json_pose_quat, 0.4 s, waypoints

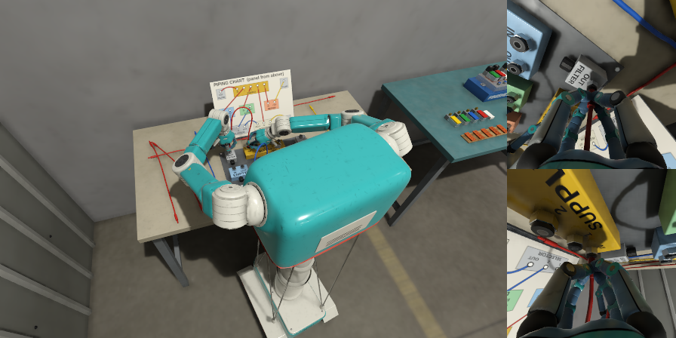R 519 -11 73, 45 53 -72, -23 85 48, 1, tips 0 -2 120, 6 0 123, 0 12 121, -12 0 121. L 541 92 76, 6 -18 -98, 33 93 -15, 4, tips 0 7 122, 8 0 122, 0 -10 123, -10 0 122. Base. Camera -328 397 1075, 55 -28 -79, -44 -90 1
{"right": {"position": [0.519, -0.011, 0.073], "rotation": [0.257, -0.047, 0.926, 0.273], "gripper": 0.001, "thumb": [0.000, -0.002, 0.120], "index": [0.006, 0.000, 0.123], "middle": [0.000, 0.012, 0.121], "ring": [-0.012, 0.000, 0.121]}, "left": {"position": [0.541, 0.092, 0.076], "rotation": [0.045, 0.165, 0.982, -0.084], "gripper": 0.004, "thumb": [0.000, 0.007, 0.122], "index": [0.008, 0.000, 0.122], "middle": [0.000, -0.010, 0.123], "ring": [-0.010, 0.000, 0.122]}, "base": [0.000, 0.000, 0.000]}

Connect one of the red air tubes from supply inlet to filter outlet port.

{"right": {"position": [0.518, -0.011, 0.054], "rotation": [0.250, -0.046, 0.929, 0.270], "gripper": 0.000, "thumb": [0.000, 0.019, 0.102], "index": [-0.030, 0.000, 0.087], "middle": [0.000, -0.019, 0.095], "ring": [0.019, 0.000, 0.094]}, "left": {"position": [0.540, 0.092, 0.056], "rotation": [0.040, 0.164, 0.982, -0.083], "gripper": 0.000, "thumb": [0.000, -0.019, 0.102], "index": [-0.026, 0.000, 0.090], "middle": [0.000, 0.027, 0.089], "ring": [0.026, 0.000, 0.090]}}
